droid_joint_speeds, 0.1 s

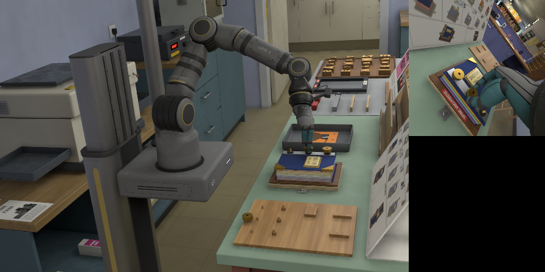R joints 103 -39 103 111 1 55 85, 448 -5 71, 0 0 -100, 18 -98 0, 10, tips 12 23 104, 14 54 105, 5 38 52. Torso joints 505. Base. Camera 635 -1274 588, -34 88 -34, 94 32 -10

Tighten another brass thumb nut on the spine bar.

[0.45, -0.29, 0.18, -0.51, 0.28, 0.75, 0.63, 1.00, 0.000, 0.000, 0.000, 0.000, 0.000, 0.000, 0.000, 0.000, 0.000, -0.003, 0.000, 0.000, 0.00]
